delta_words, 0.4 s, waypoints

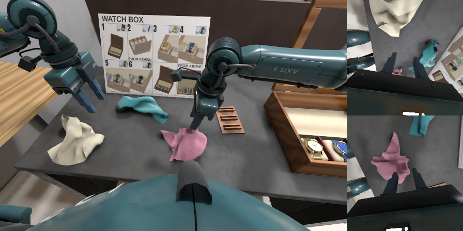R 63 351 289, -18 98 2, 9 -1 100, 38. L -221 288 304, 14 99 -2, 15 0 99, 44. Base. Head 6 49. Camera 428, 0 75 66, 100 0 0

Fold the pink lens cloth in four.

R right 10 up 21 near 8 tipaway 1 tipleft 11 L right 62 down 13 near 7 ccw 3 B500500500 E500500
